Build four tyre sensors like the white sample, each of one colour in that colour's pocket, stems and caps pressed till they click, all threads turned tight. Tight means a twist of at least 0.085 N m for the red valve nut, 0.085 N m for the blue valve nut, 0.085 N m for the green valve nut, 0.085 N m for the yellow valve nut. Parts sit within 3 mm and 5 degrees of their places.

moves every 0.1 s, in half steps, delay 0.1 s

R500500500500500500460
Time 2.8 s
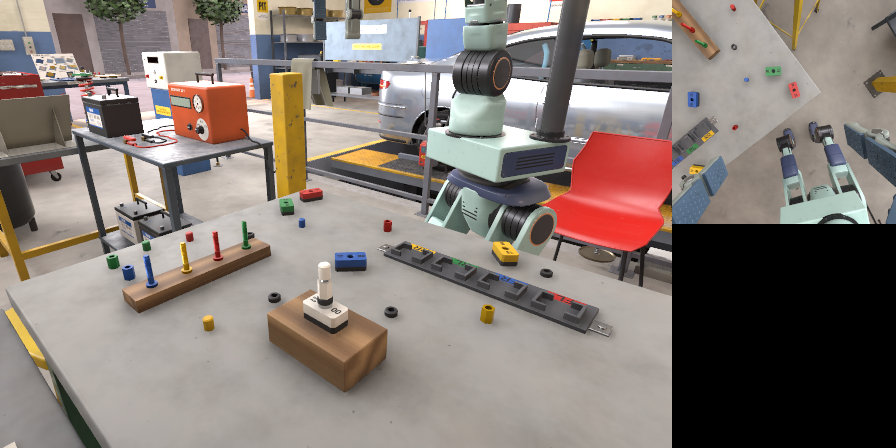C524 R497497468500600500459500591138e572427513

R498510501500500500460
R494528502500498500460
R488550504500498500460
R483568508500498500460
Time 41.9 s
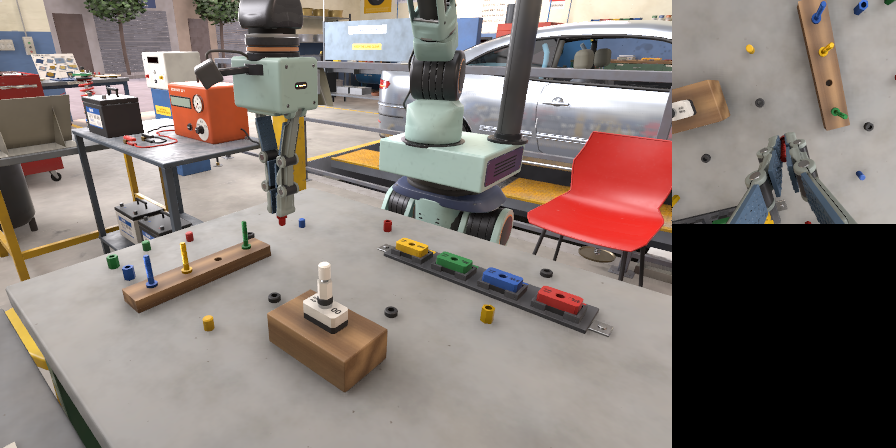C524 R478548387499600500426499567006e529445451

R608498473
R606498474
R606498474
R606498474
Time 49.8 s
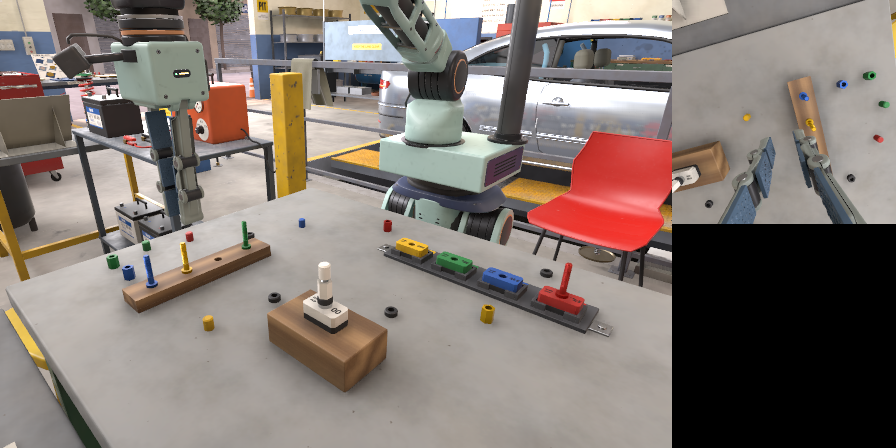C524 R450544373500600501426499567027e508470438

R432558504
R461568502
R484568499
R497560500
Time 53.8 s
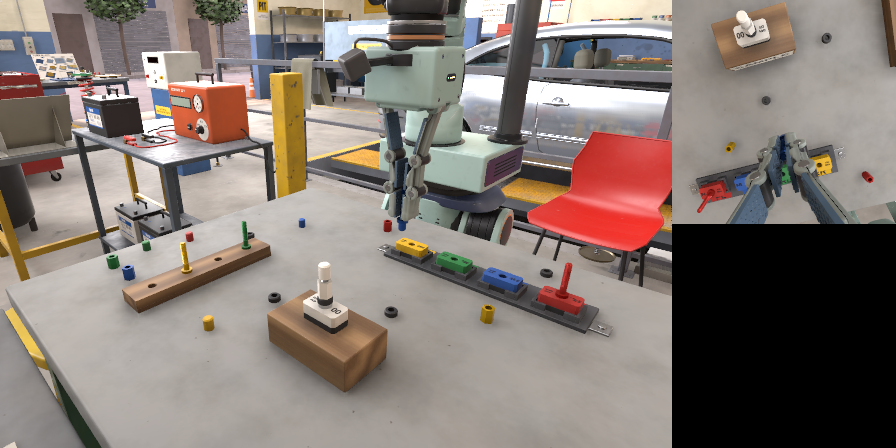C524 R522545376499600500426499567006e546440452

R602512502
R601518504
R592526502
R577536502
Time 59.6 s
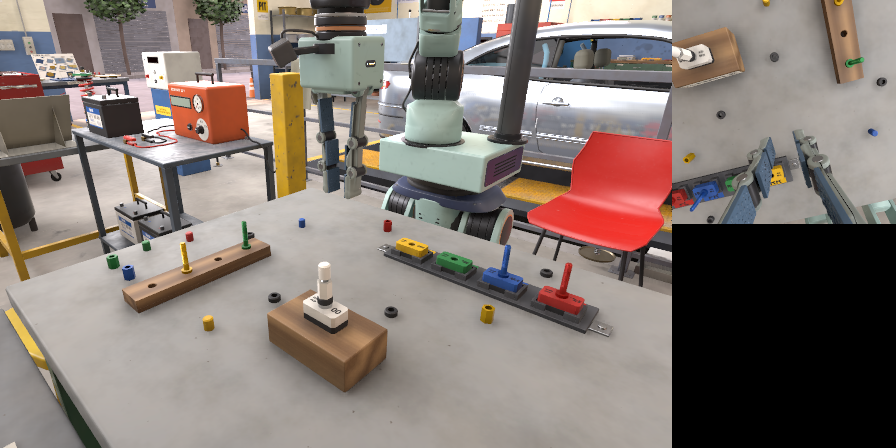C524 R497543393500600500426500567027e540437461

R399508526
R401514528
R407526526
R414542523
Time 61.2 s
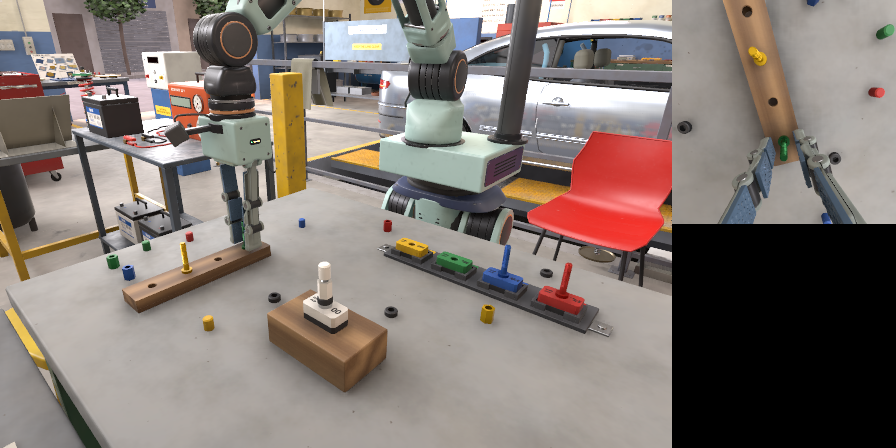C524 R461568403500600500426500567027e518451450

hold
hold
hold
hold
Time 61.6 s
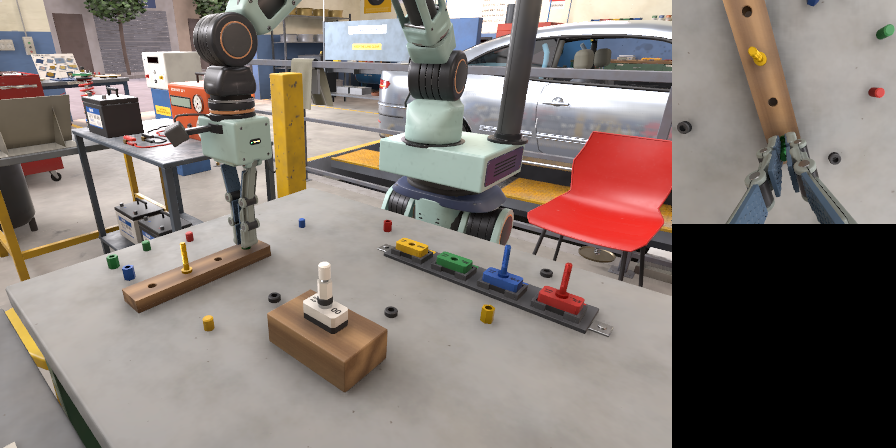C524 R461568403500600500426500567007e518451450

R500490500
R500472500
R506450498
R516432495
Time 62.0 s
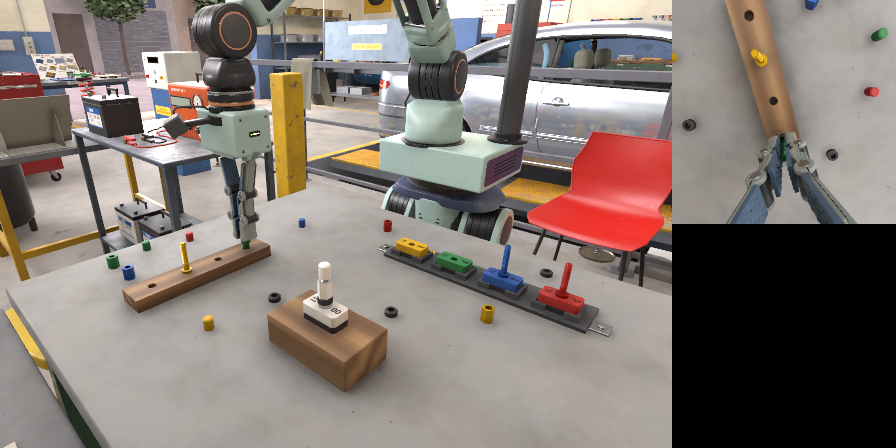C524 R461564403500600500426500567006e519450451

R541430494
R570442489
R593462484
R605476483
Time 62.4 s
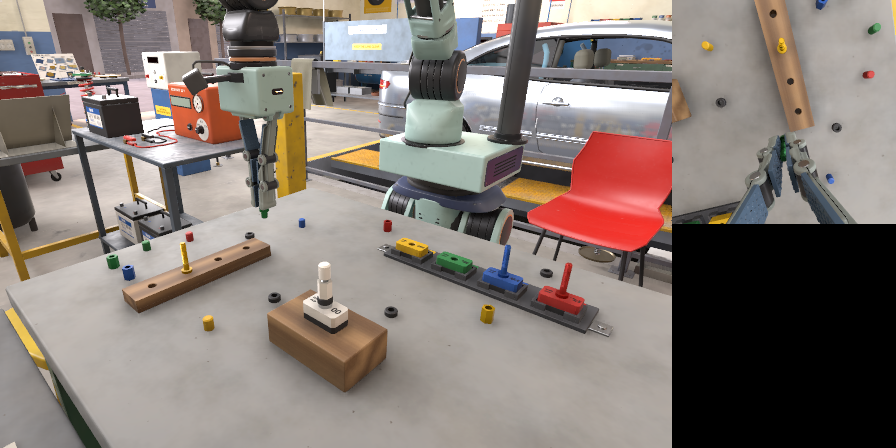C524 R472550401499600500426500568006e527442457

R606486484
R605494483
R604498481
R605498483
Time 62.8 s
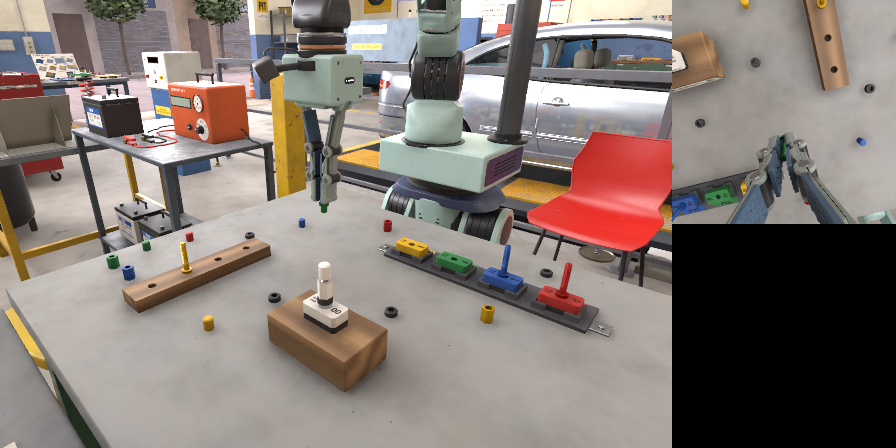C524 R496548397499600500426499567006e538437461

R608498483
R607500481
R607506481
R603512484
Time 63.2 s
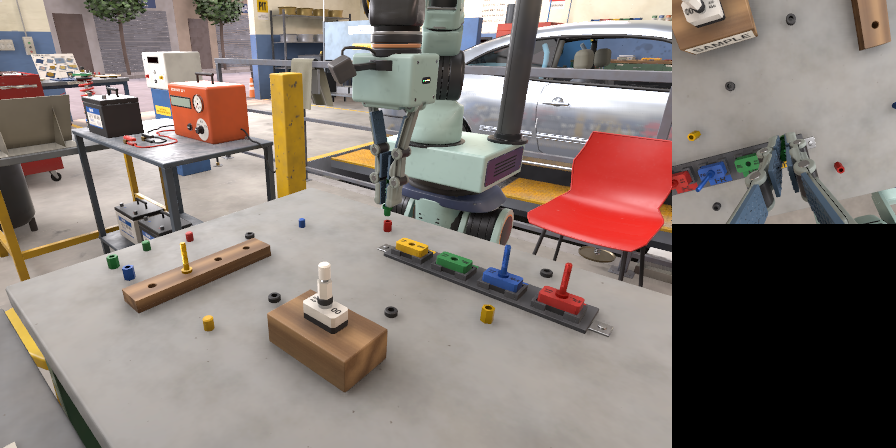C524 R519548393499600500426499568006e546434464

R595522486e533502490
R577532486
R557542489
R534546495
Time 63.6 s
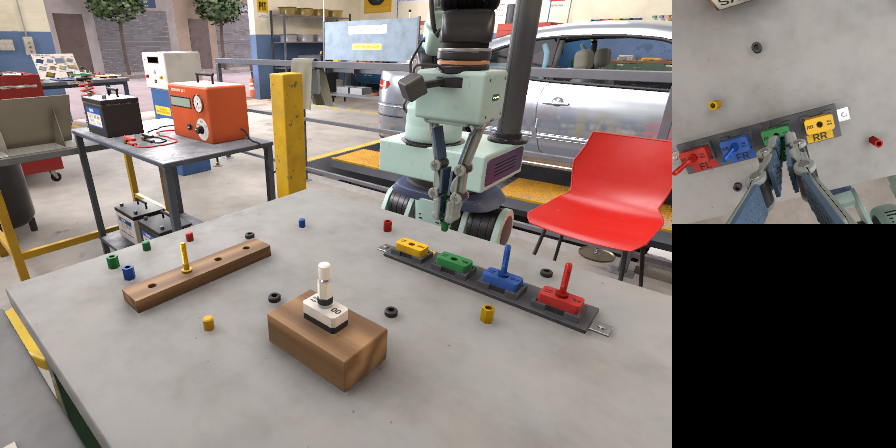C524 R538553390499600500426499567006e553434462

R516542498
R504532499
R500520500
R498508501
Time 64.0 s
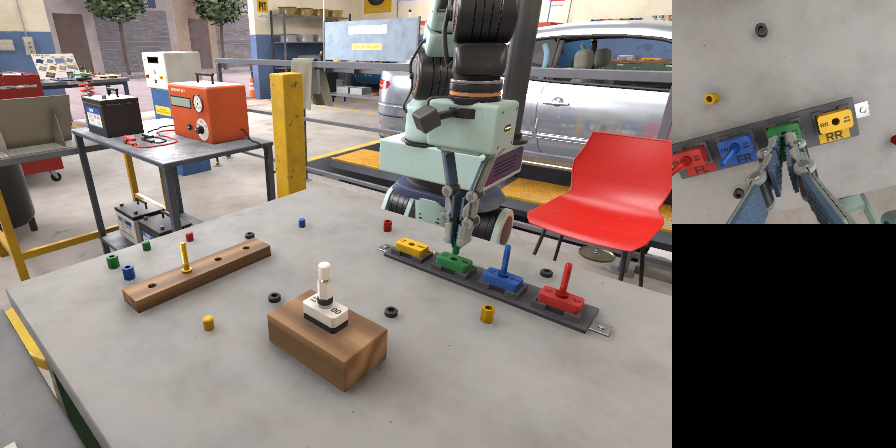C524 R541562390500600500426500567006e554437457

hold
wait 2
R500502497
R500506497
R502514499
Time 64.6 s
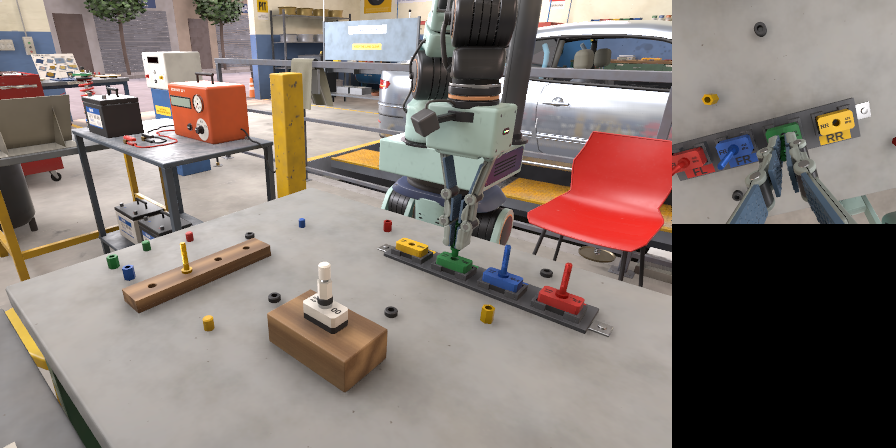C524 R541562390500600500426500567006e554437457

R501522502
R500526500
R500524500
R500524500
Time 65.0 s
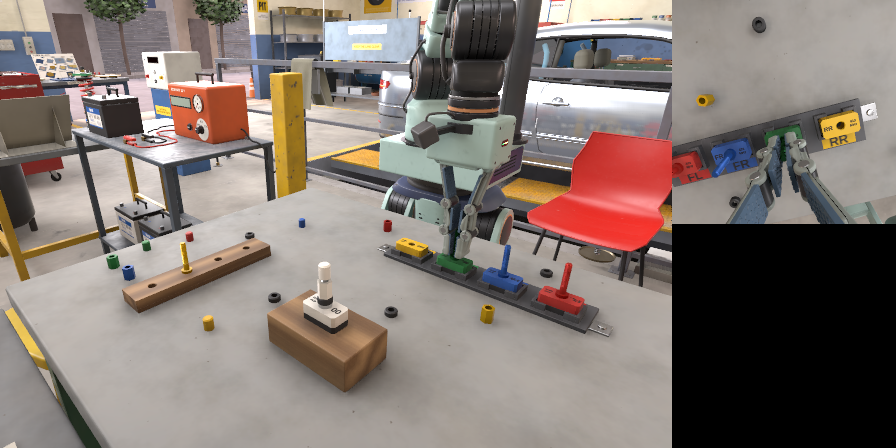C524 R541566390500600500426500567006e554438455

R500530500
hold
R500522500
R500508500
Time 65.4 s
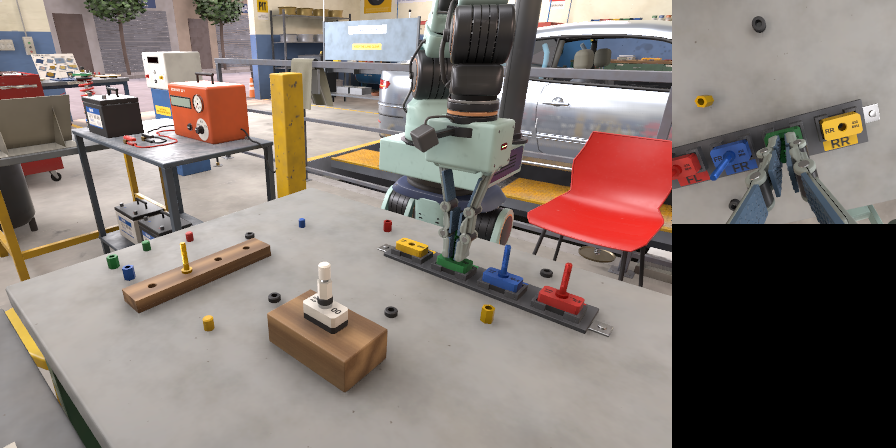C524 R541567390500600499426500567006e553439454

R500494500
R500490500
hold
hold
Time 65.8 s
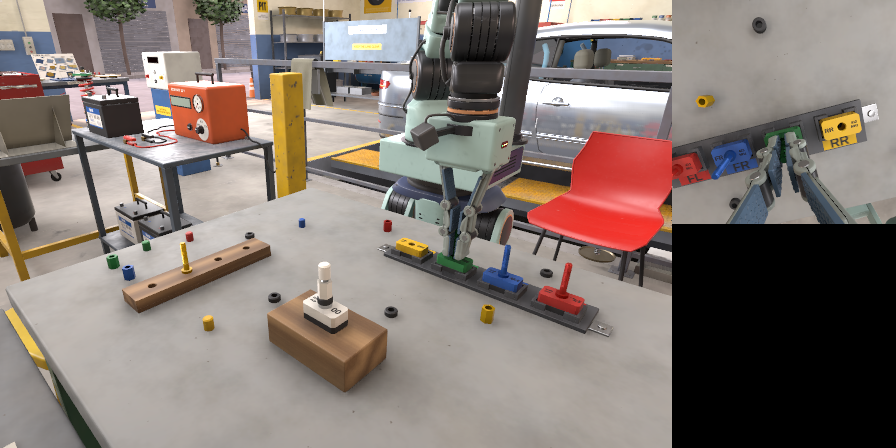C524 R541566390500600500426500567006e554439455

hold
R500504500
R500508500
hold
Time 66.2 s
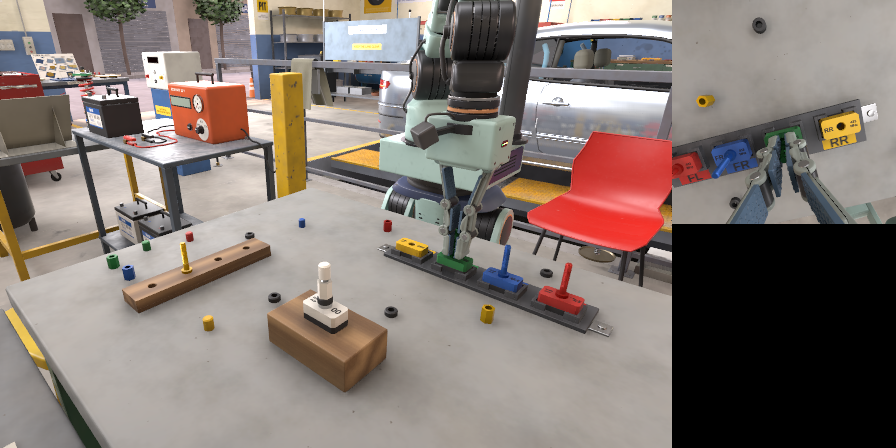C524 R541566389500600500426500567006e553438455

R501502502
hold
hold
R500500500500500500521
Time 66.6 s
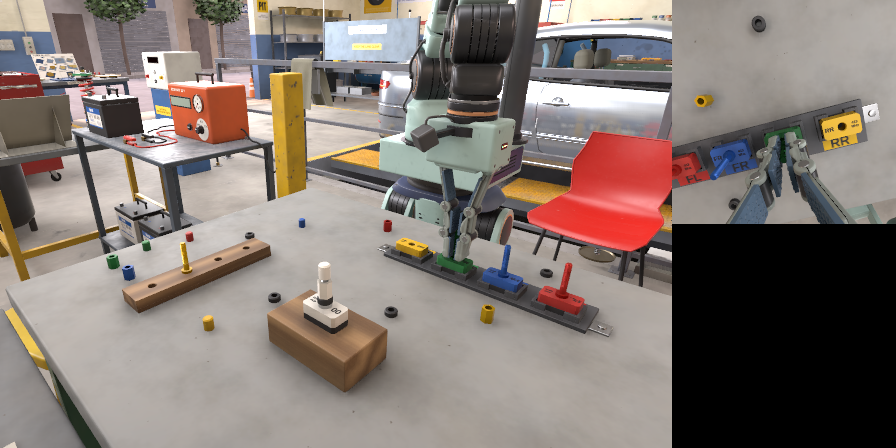C524 R541567390500600500426500567006e553439454

hold
hold
hold
hold
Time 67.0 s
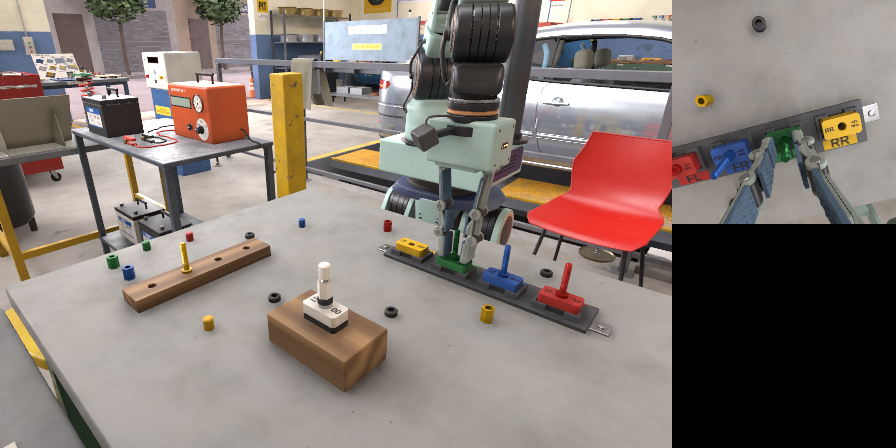C524 R541567390500600500426500567028e554439454

hold
R500498500
R500482500
R500462500
R500440500
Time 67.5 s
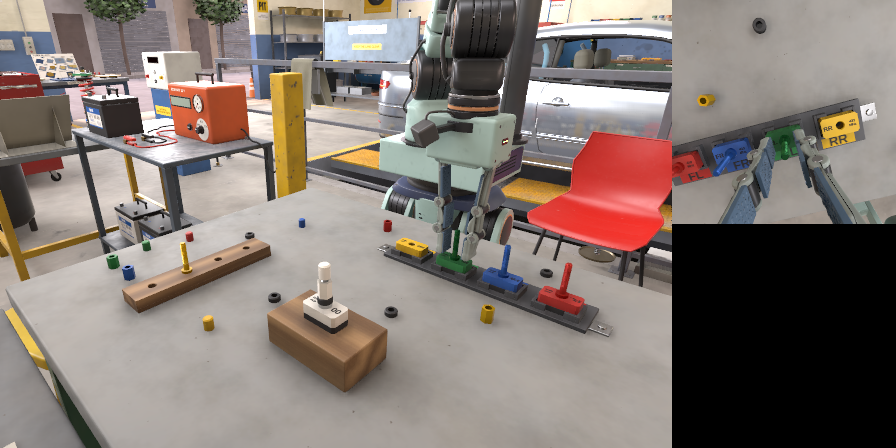C524 R541564390500600500426500567027e554438455

R493426500
R468424497
R436432496
R414452493
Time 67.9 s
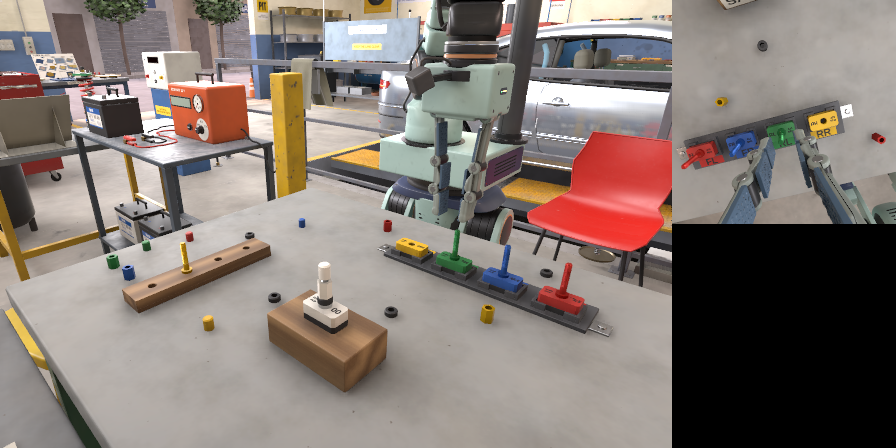C524 R539550390500600499426500567027e553434463

R402472494
R397488493
R394494493
R395500494
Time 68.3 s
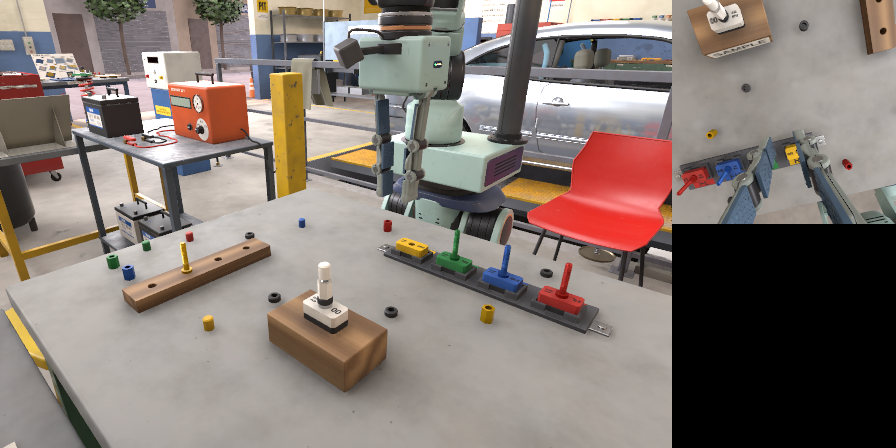C524 R518543388500600500426500567027e547435462

R395500494
R395500494
R395502494
R394502493
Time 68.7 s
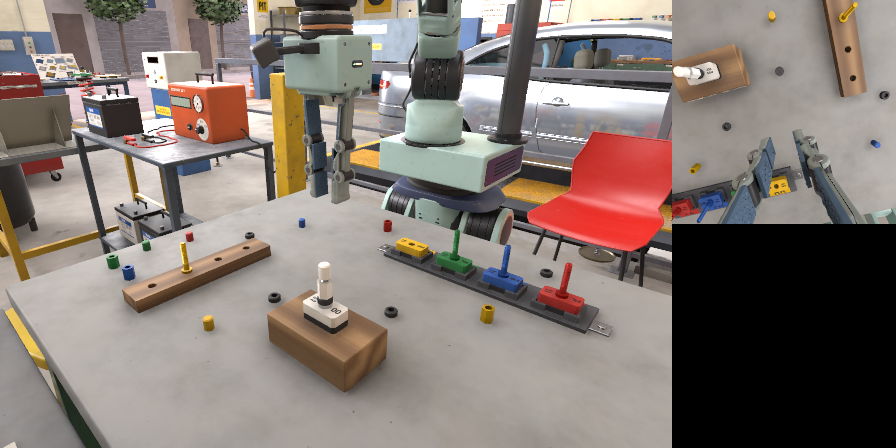C524 R495542387500600500426500567027e538439456

R397502493
R398502495
R395504494
R394510493
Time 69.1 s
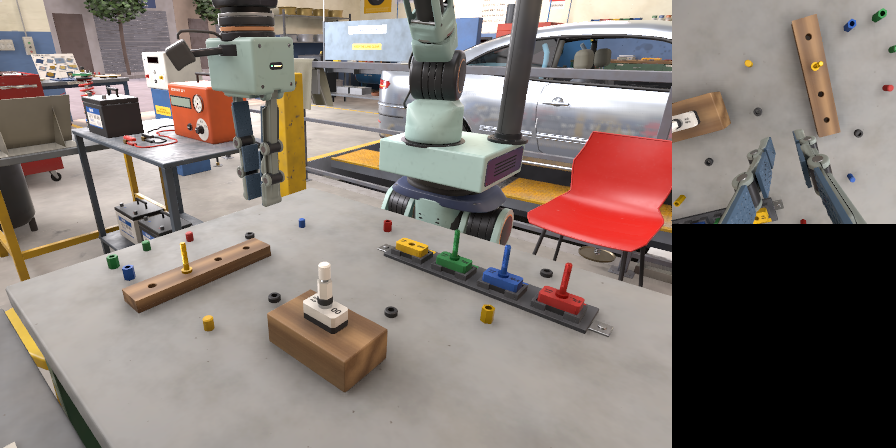C524 R472543386500600501426500567027e526447450

R398520492
R407536493
R421550495
R450564498
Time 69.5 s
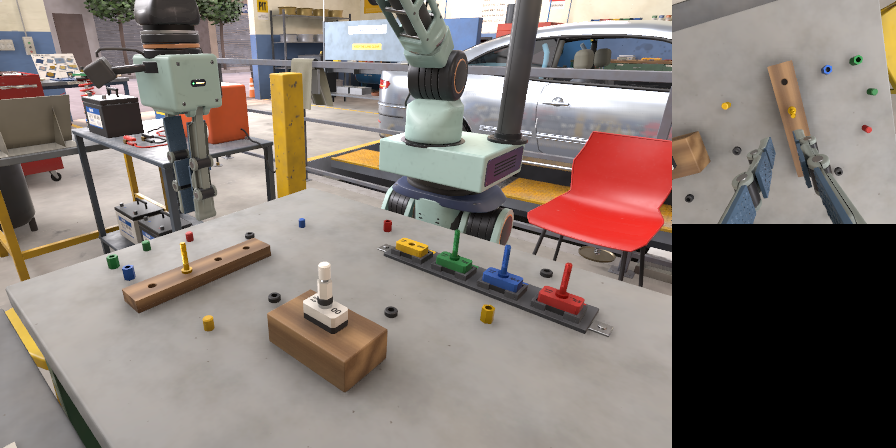C524 R448548384500600501426500567027e512460444

R479572499
R498564497
R500552497
R502538499
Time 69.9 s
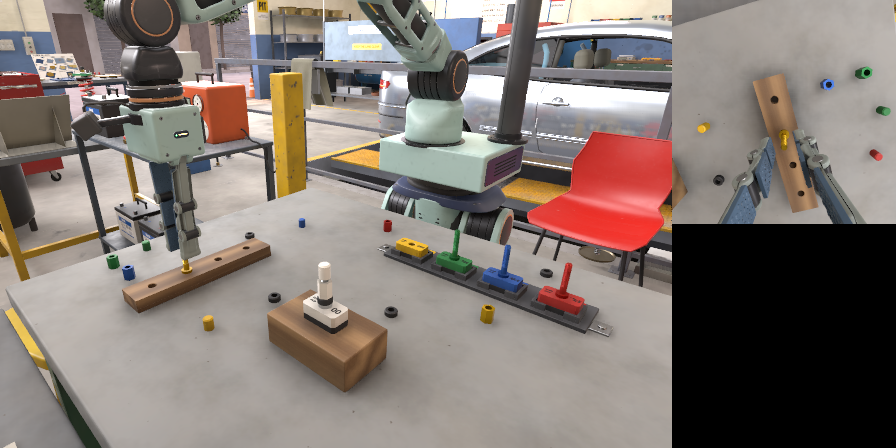C524 R443563384500600501426500567027e506469441

R501528502
R500514500
R500504500
hold
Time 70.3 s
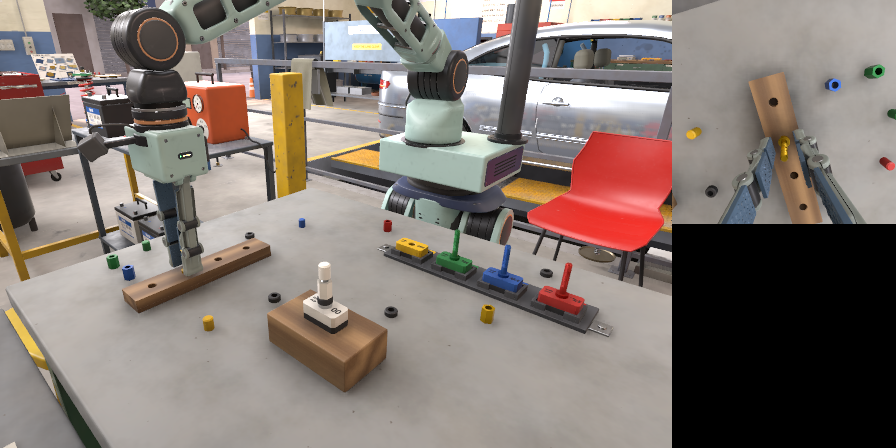C524 R443568384500600500426500567027e505471440

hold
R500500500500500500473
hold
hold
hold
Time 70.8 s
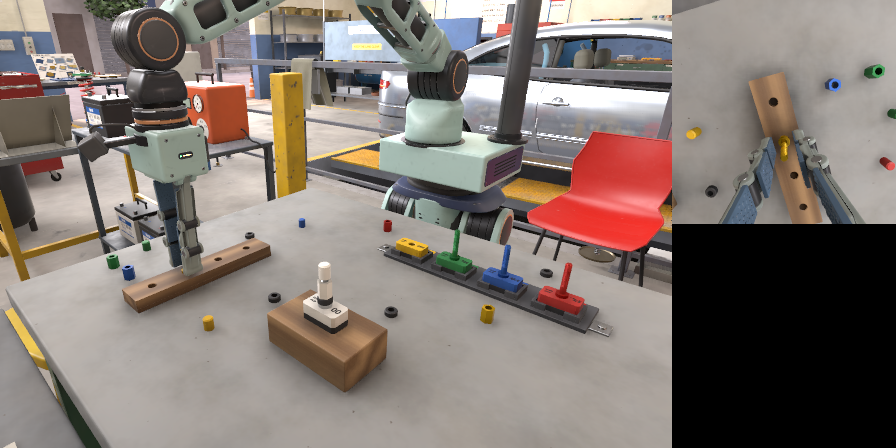C524 R443568384500600500426500567022e505471440

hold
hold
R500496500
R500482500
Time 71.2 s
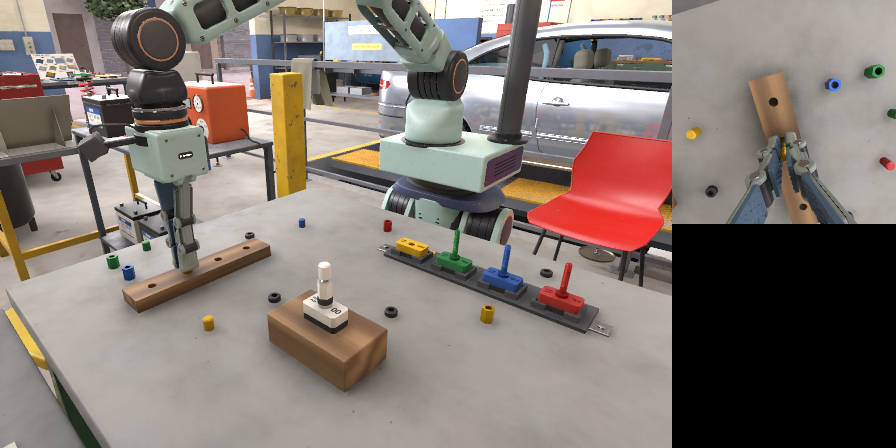C524 R443568384500600500426500567006e505471440

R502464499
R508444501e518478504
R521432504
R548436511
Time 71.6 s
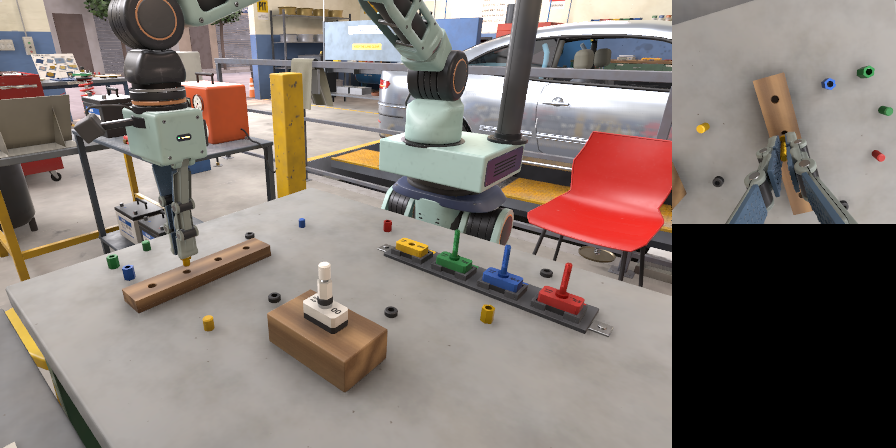C524 R444560384500600500426500567008e507468441

R575448519
R591466521
R596478520
R599488520
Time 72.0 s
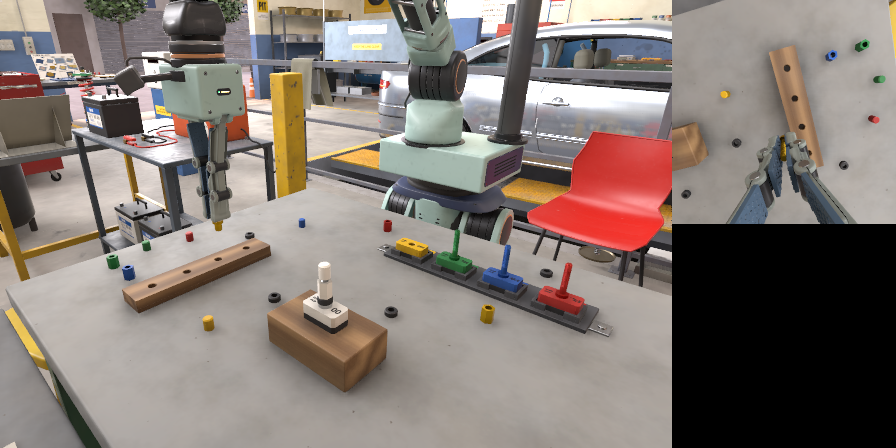C524 R459549387499600499426500567006e519453446

R600494522
R600498522
R600498522
R599498520
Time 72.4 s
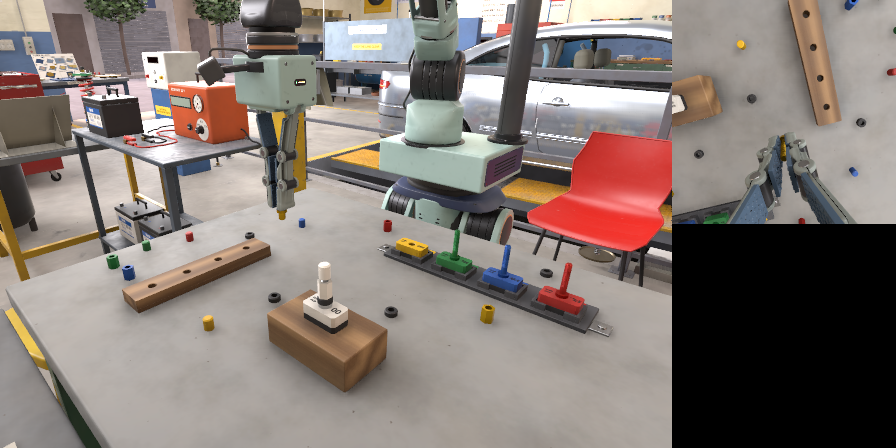C524 R481547392499600499426500568006e532442454

R600498522
R600500522
R600502522
R596510520
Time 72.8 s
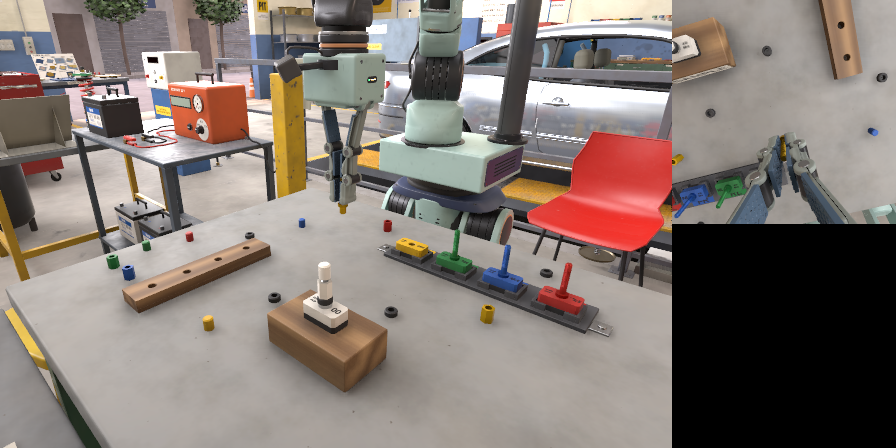C524 R503547397499600499426500568006e542435463

R590518519
R576530517
R561538514
R539544508
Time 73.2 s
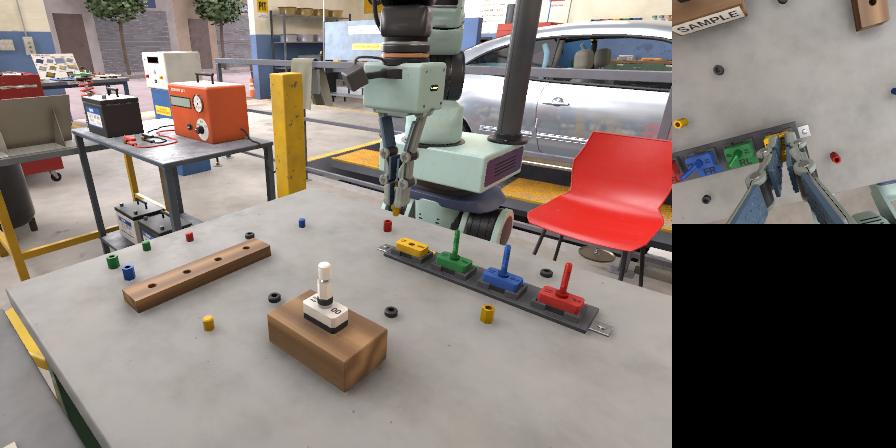C524 R522551401499600500426500567006e548432469

R518544504
R507536502
R501524502
R500512500
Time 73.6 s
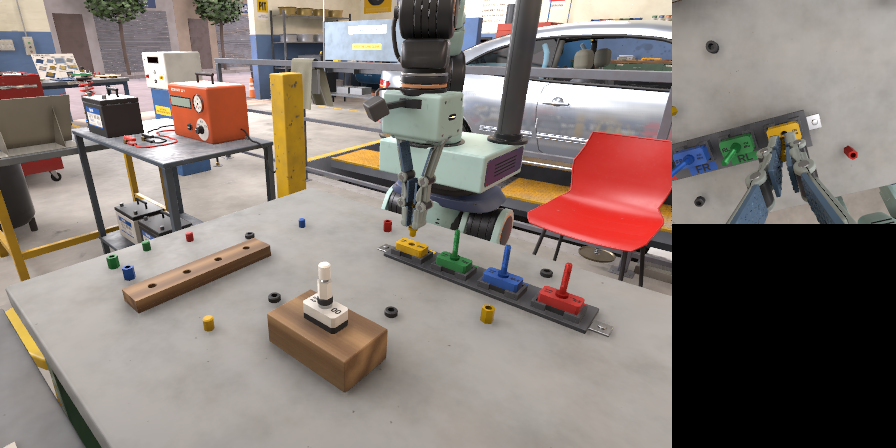C524 R528561402500600500426500568006e549433465

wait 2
R500500500
hold
R500502500
R500506500
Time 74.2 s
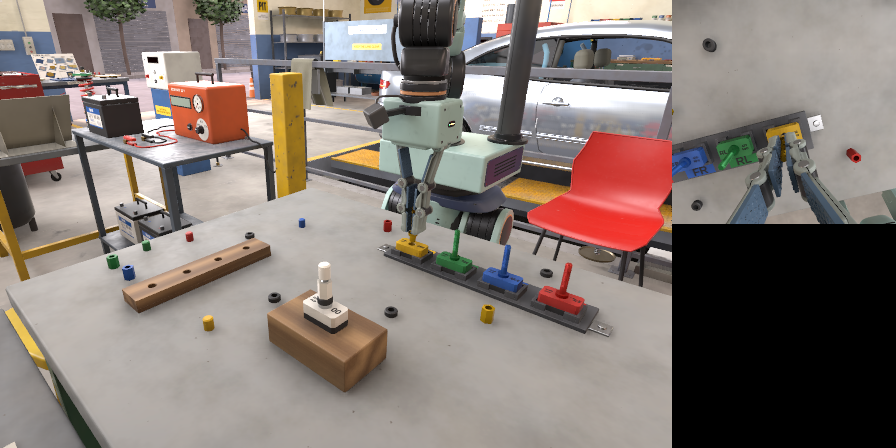C524 R528562402500600500426500567006e549434464

R500514500
R500522500
R500524500
R500522500
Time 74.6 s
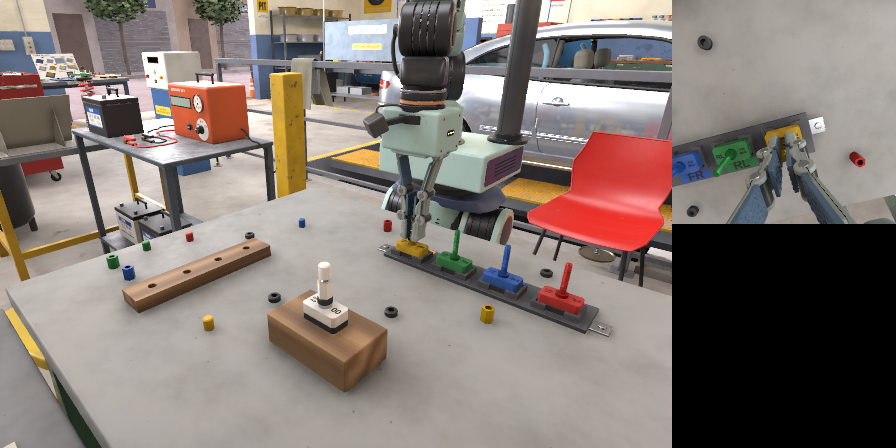C524 R528566402500600500426500567006e548435462

R500524500
R500530500
hold
R500522500
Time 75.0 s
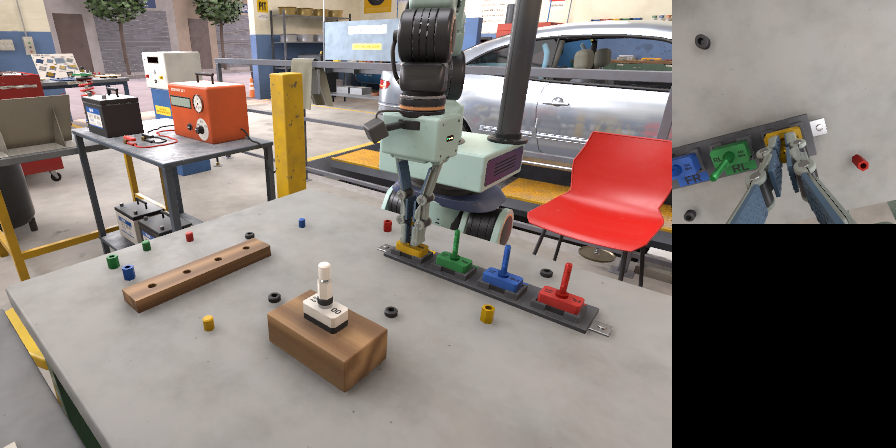C524 R527567402500600499426500567006e548435461

R500508500
R500494500
R500490500
hold
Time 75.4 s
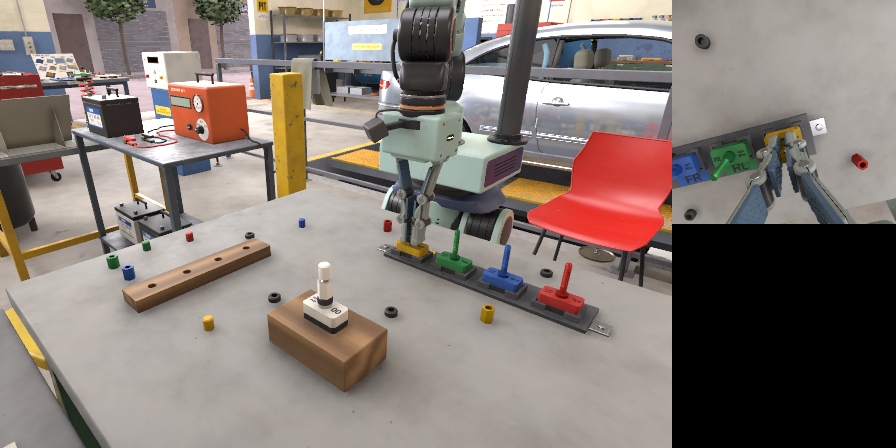C524 R528567402500600500426500567006e548435462

hold
hold
R500504500
R500508500
R500508500
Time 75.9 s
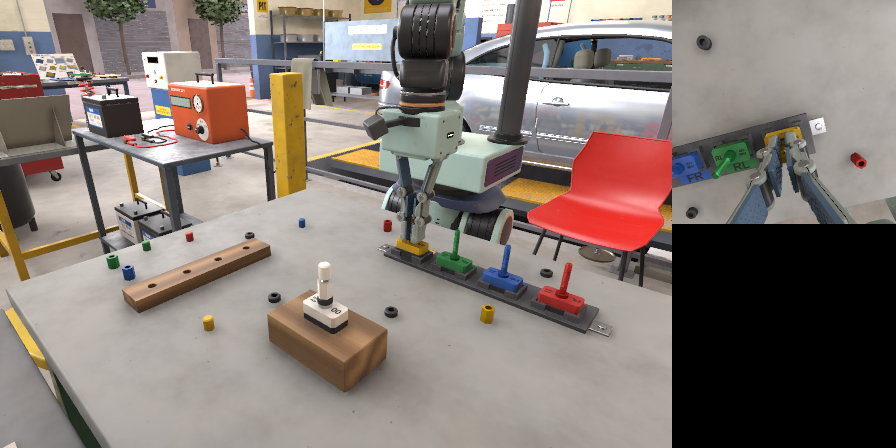C524 R527566402500600500426500567006e548435462

hold
hold
R500502500501500502531
hold
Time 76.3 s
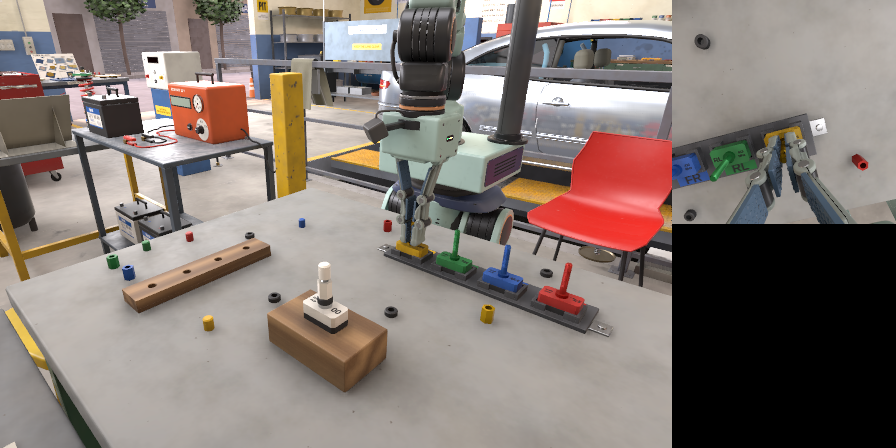C524 R527567402500600500426500567006e548435461

hold
hold
hold
hold
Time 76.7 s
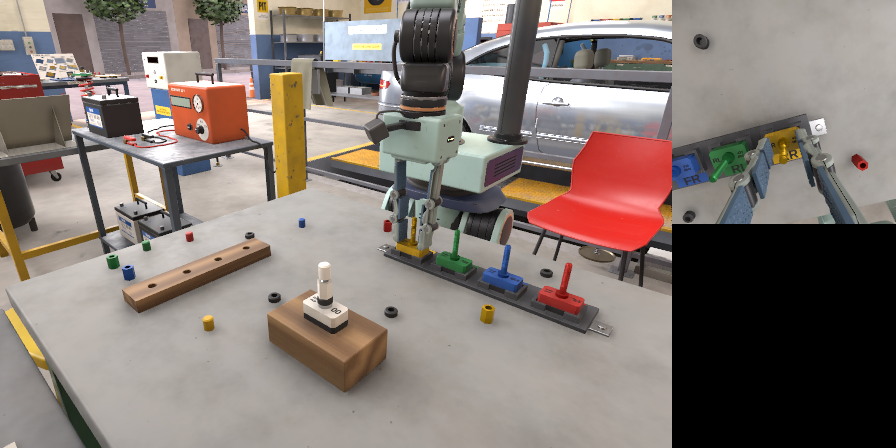C524 R527567402499600500426499567038e548435461

R500488500
R500470500
R500450500499500498500
R498430501
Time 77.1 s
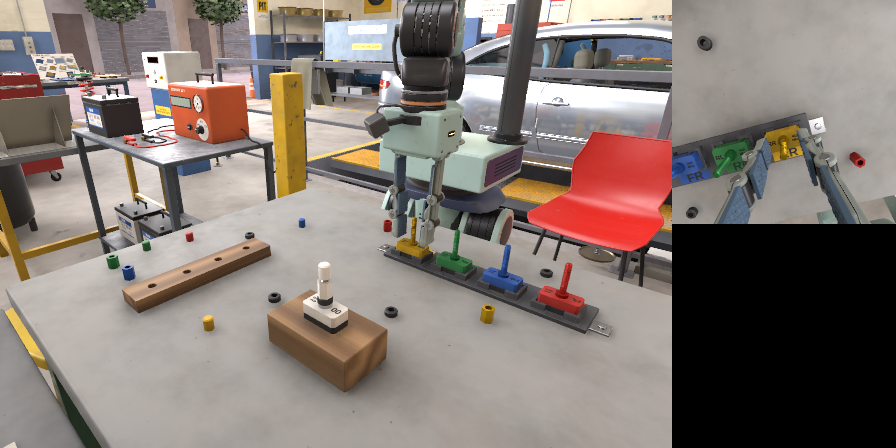C524 R527564402499600500426499567037e549434463

R478426507
R447436516
R418460525
R402482527
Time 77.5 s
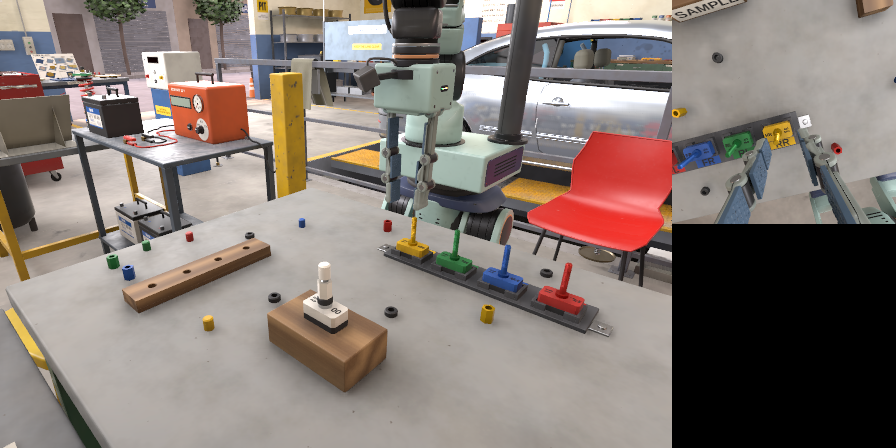C524 R524551403500600499426500567037e548431472

R397502530
R399512529
R397516530
R399518529
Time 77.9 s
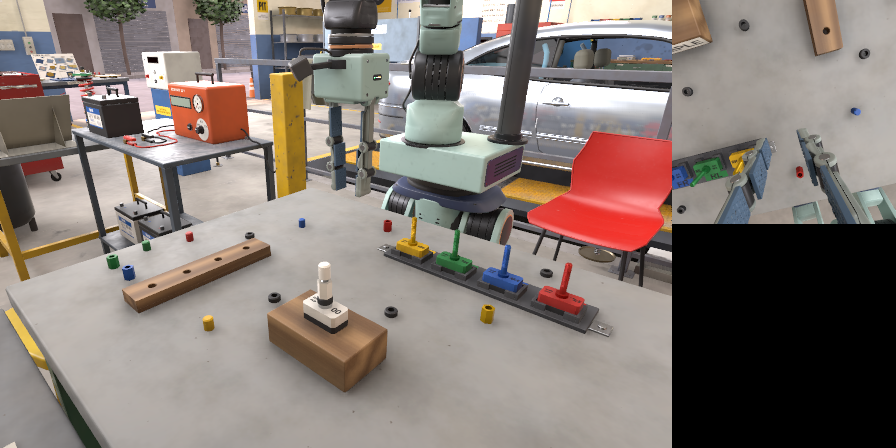C524 R500548410500600500426500567037e542432472

R400520531e464516472
R399522529
R403528528
R406536529
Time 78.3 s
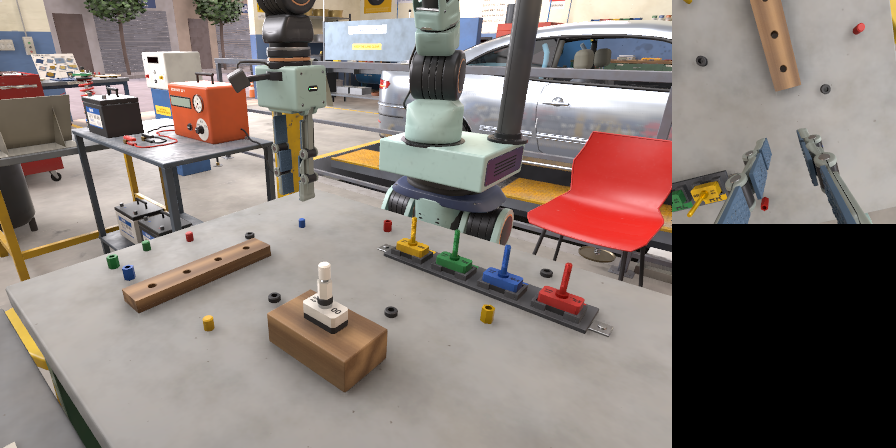C524 R481552416501600500426500567037e533435466

R418544525
R438554517
R461558512
R484554505
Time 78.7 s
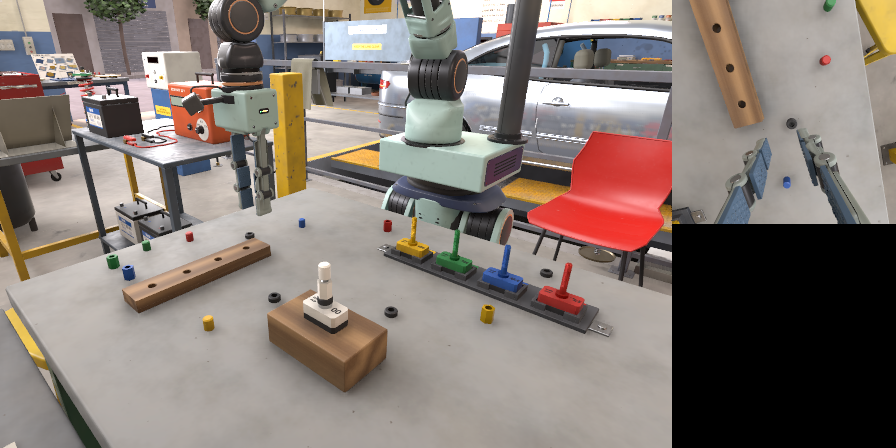C524 R462560422501600500426500567037e521442460

R496544501
R502534499
R500522500
hold
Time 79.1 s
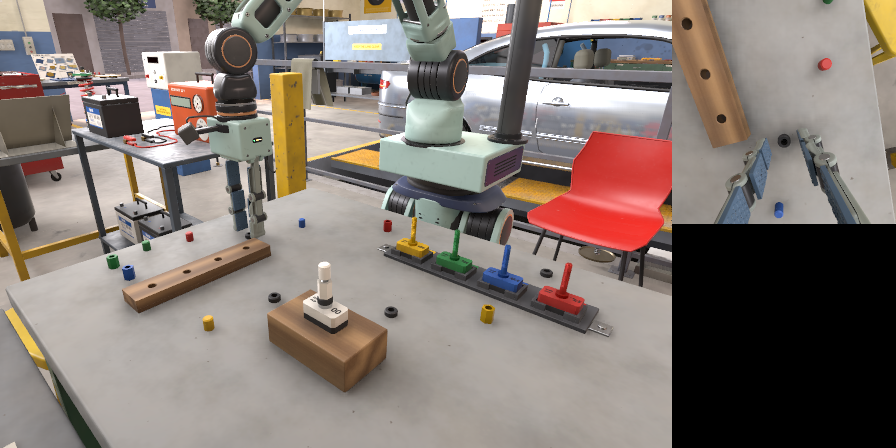C524 R458572423500600500426500567037e517447457

hold
hold
R500500500500500500463
hold
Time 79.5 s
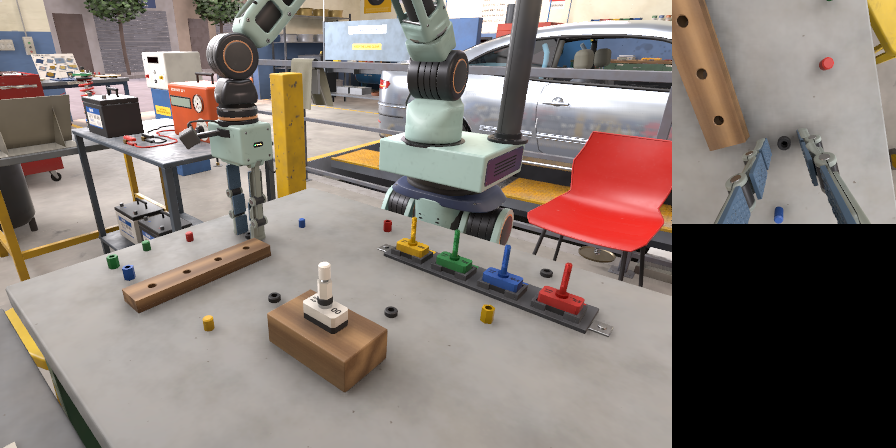C524 R458573423500600500426500567037e516447457

hold
hold
hold
hold
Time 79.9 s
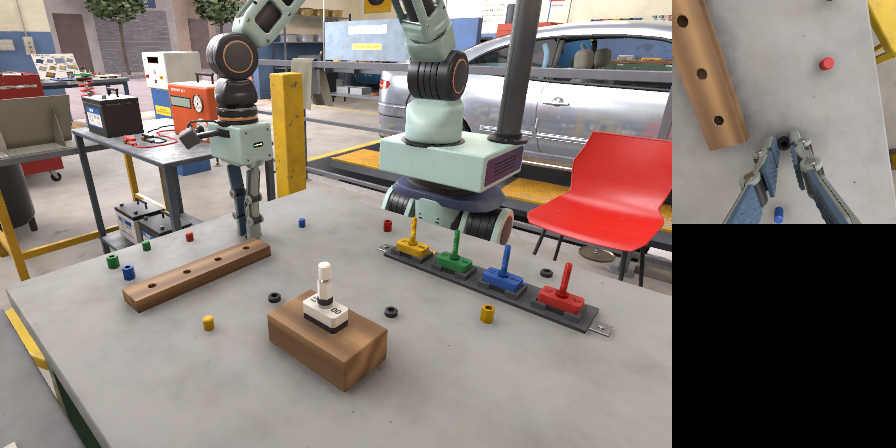C524 R458573423500600500426500567016e516447457

R500490500
R502474499
R511454494
R525440486
